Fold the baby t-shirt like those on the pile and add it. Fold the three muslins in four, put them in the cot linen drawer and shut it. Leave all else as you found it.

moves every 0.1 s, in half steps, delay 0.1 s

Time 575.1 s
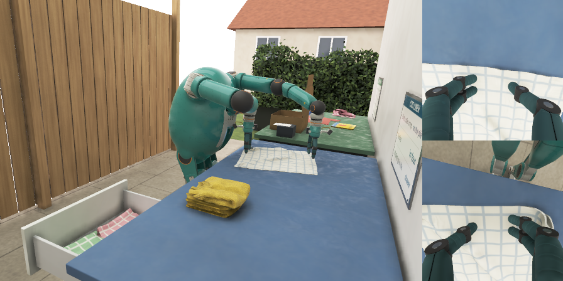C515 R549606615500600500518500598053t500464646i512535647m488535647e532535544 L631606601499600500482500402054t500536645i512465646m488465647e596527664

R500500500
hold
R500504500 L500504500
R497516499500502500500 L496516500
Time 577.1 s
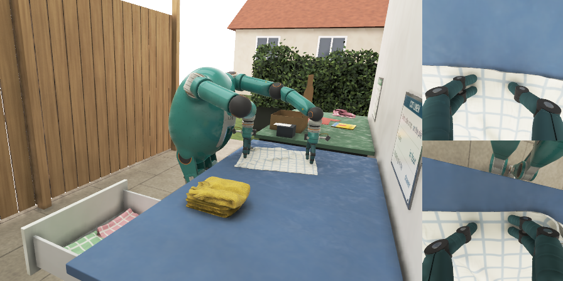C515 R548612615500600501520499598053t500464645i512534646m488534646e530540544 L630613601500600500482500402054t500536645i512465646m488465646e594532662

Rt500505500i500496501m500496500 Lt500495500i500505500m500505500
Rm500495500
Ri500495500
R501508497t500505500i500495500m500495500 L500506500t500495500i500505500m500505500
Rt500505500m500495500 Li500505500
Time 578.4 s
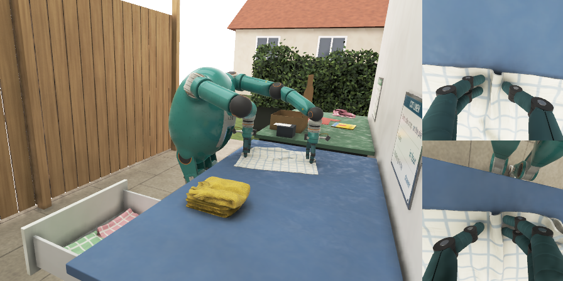C515 R549612615500600500520500598029t500478645i512525646m488522646e531540544 L630613601500600499482499402029t500524645i512479646m488476646e595532663

Rt500504501i500497501m500496501 Lt500496500i500504500m500504500
Rt500504501i500497501m500496501 Lt500496500i500504500
Rt500504500i500497500m500496500 Lt500496500i500504500m500504500
Rt500506500i500496500m500495500 Lt500496500i500504500
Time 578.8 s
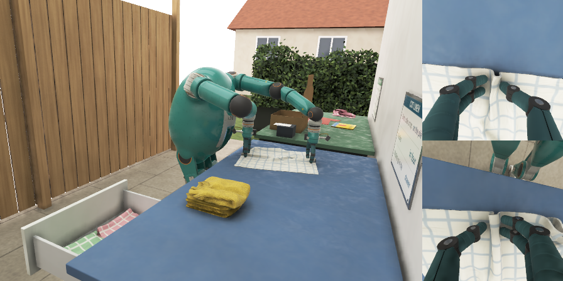C515 R549612615500600500520500598021t500482646i512522646m488518647e531540544 L630613601500600499482499402021t500520645i512484646m488480646e595532663

Rt500506500i500496500m500495500 Li500504501m500504501
Rm500495500 Lt500497501i500504501
Rt500505500i500496500m500495500 Lt500497501i500505500m500504501
Rt500505500m500495500 Lt500496500i500506499m500505500
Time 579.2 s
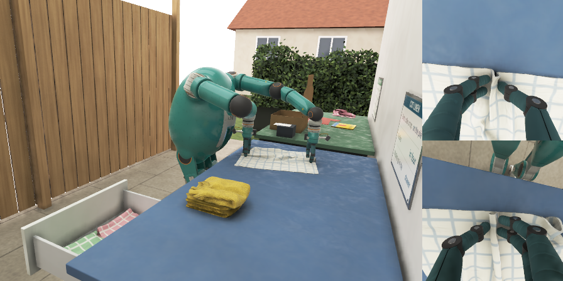C515 R549612615500600500520500598010t500488645i512517646m488513646e531540544 L630613601500600499482499402013t500516645i512488647m488484647e595532663

Rt500500501i500496501m500495500 Lt500495500i500506500m500505500
Rt500499500i500496501m500495500 Lt500495500i500505500m500505500
Rm500495500 Lt500496500i500505500m500505500
Ri500495500m500494500 Lt500496500i500506500m500505500
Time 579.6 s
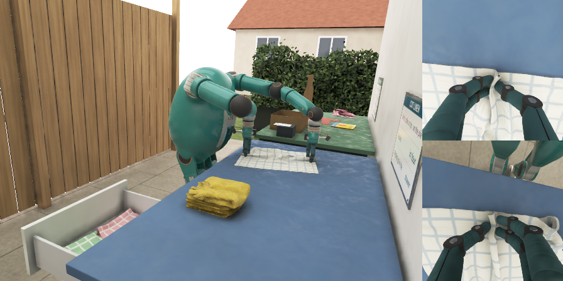C515 R549612615500600500519500598007t500488646i512513647m488510647e531540544 L630613601500600499482499402001t500511645i512495647m488490647e594532663

Ri500495500m500494500 Lt500495500m500505500
Ri500495500m500499500 Lt500499500m500505500
Ri500494500 Li500502499m500505500
Lt500500499m500506499
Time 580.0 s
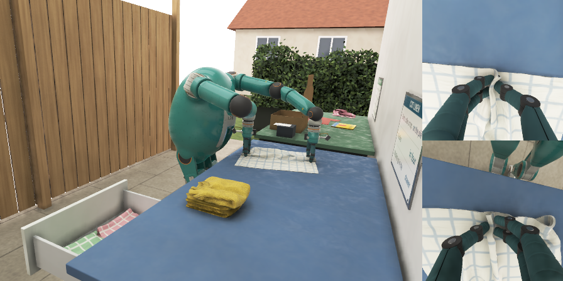C515 R549612616501600500519500598005t500486646i512510647m488508647e531540544 L630613601500600499482499402000t500511646i512496648m488494647e595532663

Rt500502499i500499499m500498499 Lt500494497i500506497m500504498
Rt500511495i500493496m500491496 Lt500485493i500513494m500509495
Rt500520491i500486493m500484493 Lt500477488i500519490m500515491
Rt500525487i500481491m500480490 Lt500475487i500521489m500516491
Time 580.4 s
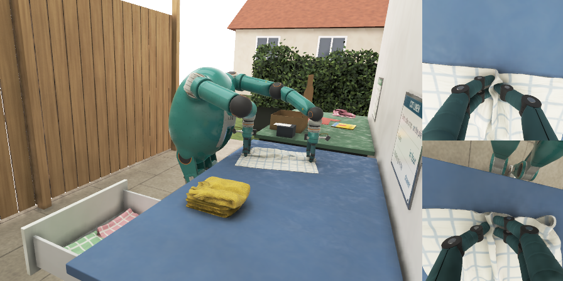C515 R549613615500600500520500598000t500491644i512505645m488505646e531540544 L630613601500600499482499402000t500509645i512497647m488497646e595532663

Rt500520489i500485493 Lt500476487
hold
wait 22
R499500498 L500502500
R499496498 L500496500
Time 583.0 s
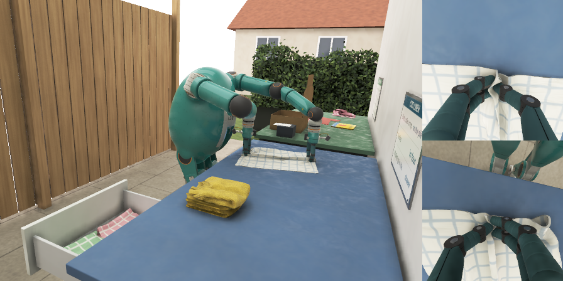C515 R549613615500600500520500598000t500492644i512504644m488504645e531540544 L630613601500600499482499402000t500508645i512497647m488497646e594532663

R498488501 L500486500
R498478501 L501474502
R500472500 L499470503
R499470498500498500500 L499470503500498500500
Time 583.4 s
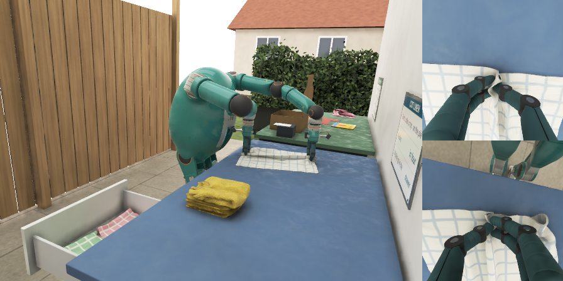C515 R548610615500600500520500598000t500493643i512503644m488503645e531538544 L630610601500600500482500402000t500508645i512497647m488497646e596529664

R500466496500496500500 L502466504
R499464494501494502500 L503464505501498502500
R499468494 L503470505501498502500
R500476496500498500500 L503480505
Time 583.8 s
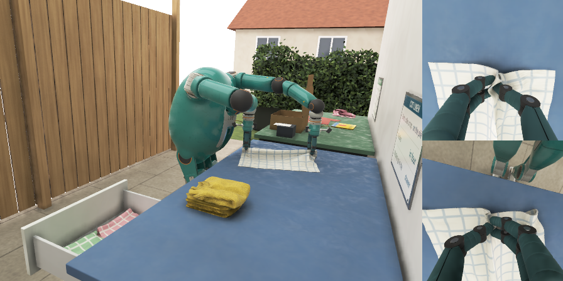C515 R548601614500600500517500599000t500493643i512503644m488503645e530531542 L631601602500600500484500401000t500508645i512497647m488497646e598523666

R499488498 L502490504500498500500
L501496502
hold
hold
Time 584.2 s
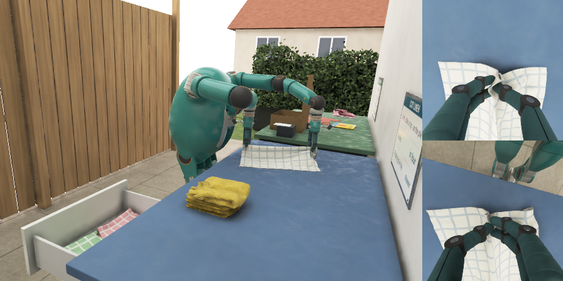C515 R548599613500600500516500599000t500493643i512503644m488503645e530530542 L631599602500600500485500401000t500508645i512497647m488497646e598522667

hold
R503486492500494500500 L504488505499496498500
R504470485500488500500 L508472512498490496500
R506456475500482500500 L512454521497482495500
R510446469500478500500 L515446526497478493500
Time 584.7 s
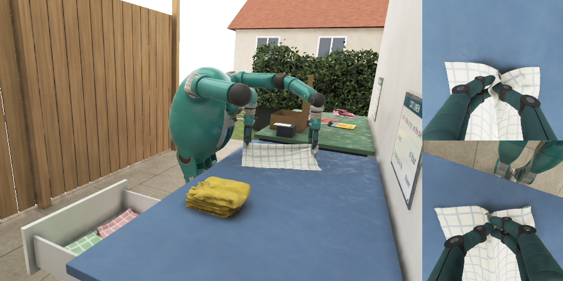C515 R549593610500600500508500600000t500493643i512503644m488503645e527525539 L633593605503600499492499400000t500508645i512497647m488497646e601516671

R514442465501476502500 L517442527494476492500
R517442461501476502500 L516444530495474494500
R519444460500474500500 L515446533496474497500e507450534
R521446459500472500500 L513446533497472499500
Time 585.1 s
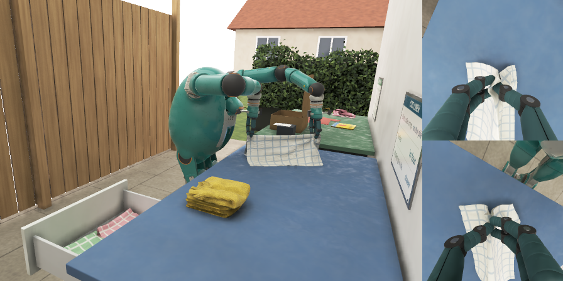C515 R553582603500600500492500600000t500493643i512503644m488503645e521518536 L636582610508600497509496400000t500508645i512497647m488497646e603507678

R524448458498472501500 L510448535497472499500
R528450456498472501500 L509452538497472499500
R532454454500470500500 L509456538496472500500
R534460455500470500500e480480496 L507460539496470502500
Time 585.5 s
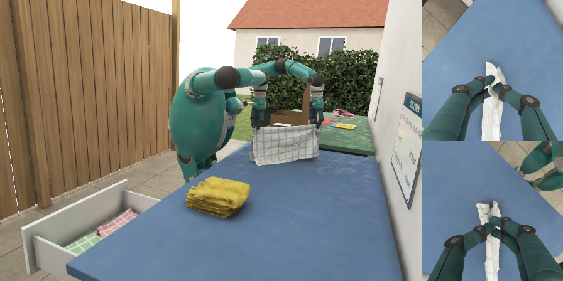C515 R558571593500600500470500596000t500494643i512503644m488503645e515511534 L638571618510599496529494405000t500508645i512497647m488497646e604498686

R538464454500468500500 L503464540499468503500
R542468452500466500500 L501466539497466504500
R545476455500466500500 L498478538497466504500
R549480455497466499500 L495482537498466505500
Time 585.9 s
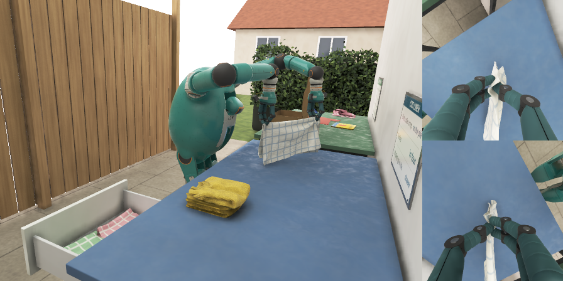C515 R567563583500600501448499586000t500494643i512502644m488503645e512508533 L639563626508600497552493415000t500508645i512497647m488497646e604491695

R550484457497466499500 L491486537501466506500
R550488461500466500500 L486490535501466506500
R551494463500464500500 L481494531499466507500
R552496465499464498500 L480494527499466507500
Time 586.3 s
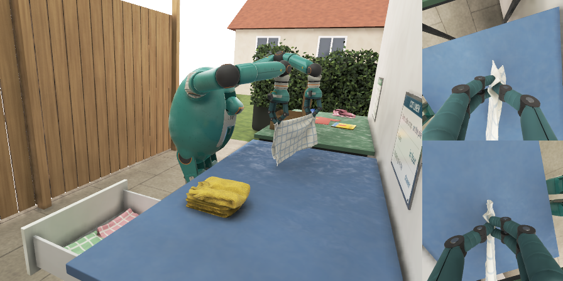C515 R580560573499600501426499567000t500494643i512502644m488503645e516510535 L635560635504600498575496434000t500508645i512497647m488498646e604486703

R553496466499466498500e526500512 L474498525501466506500
R550496470499466498500i500488494e529498515 L472498524500468504500
R542498476499472498500e526500512 L475498518500474504500
R530500484497480499500 L482498513502482504500
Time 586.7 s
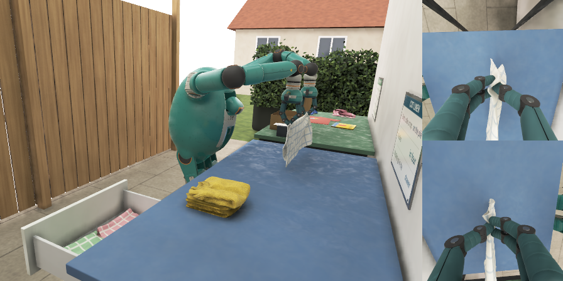C515 R590559566500600500412500547000t500494643i512502644m488503645e522510538 L630559640501600499588499453000t500507645i512497647m488498645e603483708

R516502492t500518490 L490502507501490502500
R505498497 L498498501500496500500
hold
hold
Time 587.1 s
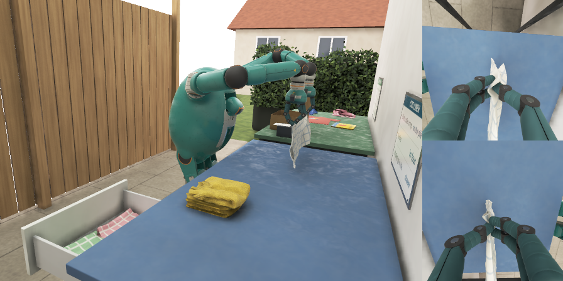C515 R593559565500600499410500543000t500494643i512502644m488503645e524510538 L629559641500600500590500457000t500507645i512497647m488498645e603483709

hold
hold
hold
hold
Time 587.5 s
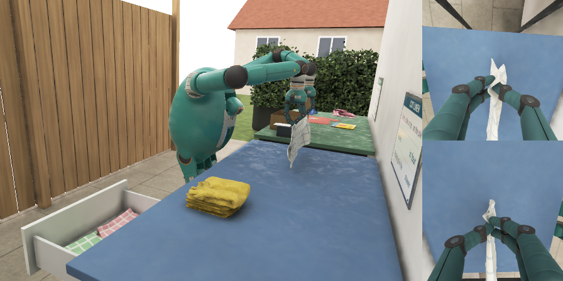C515 R593559565500600499410500543000t500494643i512502644m488503645e524510538 L629559641500600500590500457000t500507645i512497647m488498645e603483709

hold
hold
hold
hold
